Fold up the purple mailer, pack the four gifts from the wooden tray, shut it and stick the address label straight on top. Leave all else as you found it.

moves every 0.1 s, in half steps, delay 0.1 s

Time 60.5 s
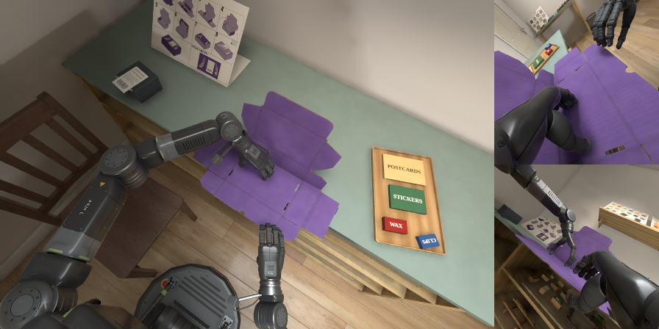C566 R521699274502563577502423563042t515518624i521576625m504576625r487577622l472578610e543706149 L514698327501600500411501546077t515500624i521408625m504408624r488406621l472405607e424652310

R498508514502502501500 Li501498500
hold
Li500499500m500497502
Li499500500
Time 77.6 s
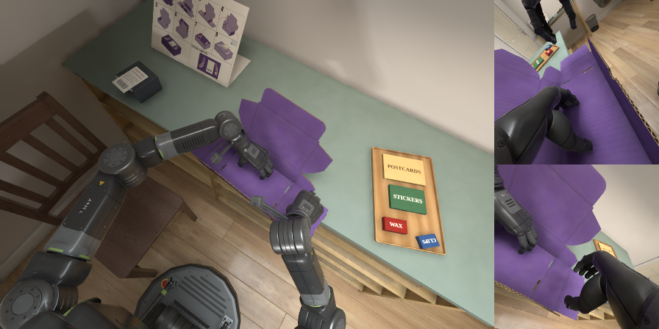C566 R540672288505600506563492577050t515514624i521579626m504580625r487580622l472582609e556677217 L514698328501600499412501547076t515502624i522414626m504407625r488406621l473405607e424652310

R394504522502498499500i500501500e491438545
R414516519e487450538
R435532517502500501500e491466524
R466546511e502484507
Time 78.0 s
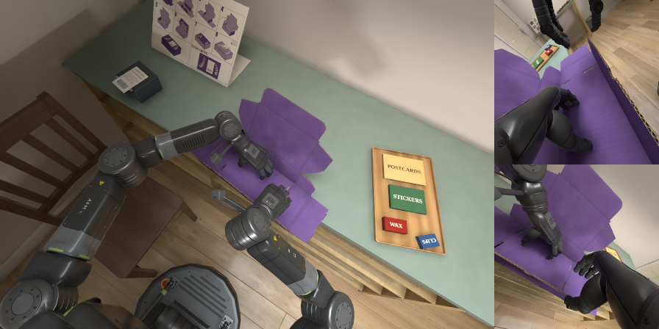C566 R519673293507599508562490578051t515514624i521580626m504580625r487580622l472582609e555665225 L513698328501600499412502547076t515502624i522414626m504407625r488406621l473405607e424652310

R488554507e508492494
R503550505e514496487
R505542504e510502488
R504530501
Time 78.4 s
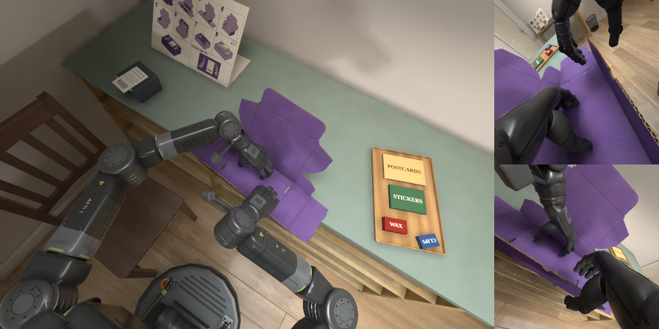C566 R515684295507599508562490577051t515514624i521580626m504580625r487580622l472582609e556662225 L514698328501600499412501547076t515502624i522414626m504407625r488406621l473405607e424652310

R502520501500500500500
R502510501
hold
hold
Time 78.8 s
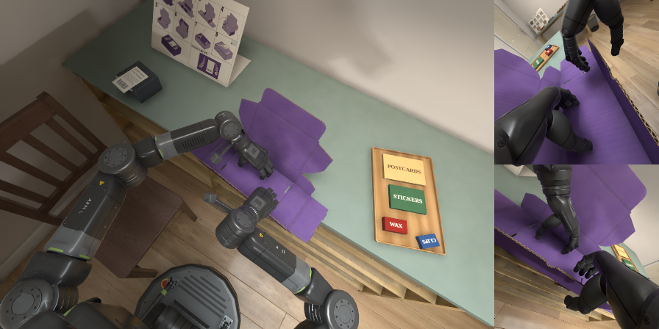C566 R515688295507599508562489577051t515514624i521580626m504580625r487580622l472582609e556664224 L514698328501600499412501547076t515502624i522414626m504407625r488406621l473405607e424652310

hold
Rt500505500i500495500m500495500r500495500l500495500
hold
Rt500505500i500494500m500495500r500495500l500495500
Rt500504500i500494500m500495500r500494500l500495500
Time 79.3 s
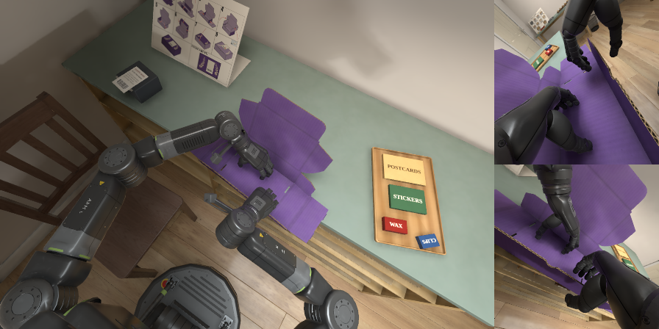C566 R515688295507599508562490577042t515518624i521575626m504575625r487576622l472578609e556664224 L514698328501600499412501547076t515502624i522414626m504407625r488406621l473405607e424652310

Rt500504500i500494500m500495500r500494500l500495500
Rt500504500i500494500m500495500r500494500l500495500
Rt500504500i500494500m500495500r500494500l500495500
Rt500504500i500494500m500495500r500494500l500495500
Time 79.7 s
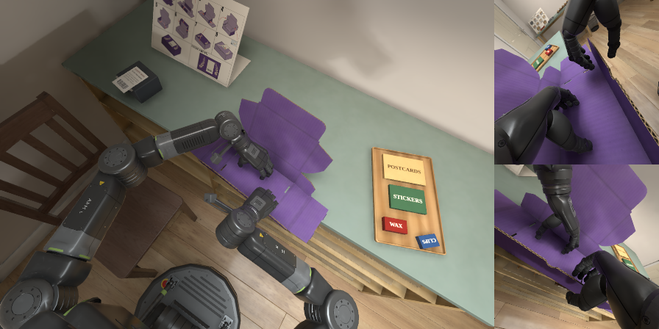C566 R515688295507599508562490577031t515522624i521568626m504569625r487569622l472571609e556664224 L514698328501600499412501547076t515502624i522414626m504407625r488406621l473405607e424652310

Rt500504500i500494500m500495500r500494500l500495500
Rt500505500i500494500m500495500r500494500l500495500
Rt500505500i500494500m500495500r500494500l501495500
Rt500505500i500494500m500495500r500494500l501495500
